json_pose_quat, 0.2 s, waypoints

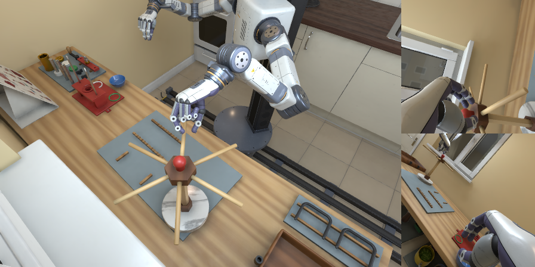R 585 -152 209, 28 42 -87, 41 76 50, 20, tips 15 29 124, 24 64 126, 6 64 125, -10 40 66, -21 39 60. L 544 638 363, 24 54 -81, -97 4 -26, 21, tips 15 -28 124, 24 -64 126, 6 -64 125, -10 -40 66, -21 -39 60. Base. Camera 613 1040 850, -16 -60 -78, -97 25 0
{"right": {"position": [0.585, -0.152, 0.209], "rotation": [0.087, 0.242, 0.935, 0.245], "gripper": 0.020, "thumb": [0.015, 0.029, 0.124], "index": [0.024, 0.064, 0.126], "middle": [0.006, 0.064, 0.125], "ring": [-0.010, 0.040, 0.066], "little": [-0.021, 0.039, 0.060]}, "left": {"position": [0.544, 0.638, 0.363], "rotation": [0.291, -0.685, 0.659, 0.108], "gripper": 0.021, "thumb": [0.015, -0.028, 0.124], "index": [0.024, -0.064, 0.126], "middle": [0.006, -0.064, 0.125], "ring": [-0.010, -0.040, 0.066], "little": [-0.021, -0.039, 0.060]}, "base": [0.000, 0.000, 0.000]}

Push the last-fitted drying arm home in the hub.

{"right": {"position": [0.586, -0.151, 0.209], "rotation": [0.087, 0.242, 0.935, 0.244], "gripper": 0.021, "thumb": [0.015, 0.028, 0.125], "middle": [0.006, 0.064, 0.124], "ring": [-0.010, 0.041, 0.065]}, "left": {"position": [0.561, 0.649, 0.348], "rotation": [0.302, -0.637, 0.709, -0.031], "gripper": 0.018, "thumb": [0.015, -0.030, 0.124], "index": [0.024, -0.064, 0.125], "ring": [-0.009, -0.040, 0.066], "little": [-0.021, -0.040, 0.060]}, "base": [0.000, 0.000, -0.001]}
